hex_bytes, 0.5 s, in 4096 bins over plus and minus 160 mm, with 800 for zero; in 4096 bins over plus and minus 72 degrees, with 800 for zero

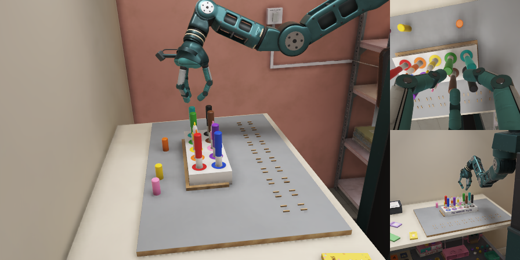R -26 292 900, -5 100 0, 57 3 82, 32, tips 0 -24 152, 21 12 152, -21 12 153. Camera 498, -2 41 91, 100 6 0

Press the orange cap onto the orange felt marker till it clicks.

C595D56528AB8A5A9EC8E800800800800800800800800800
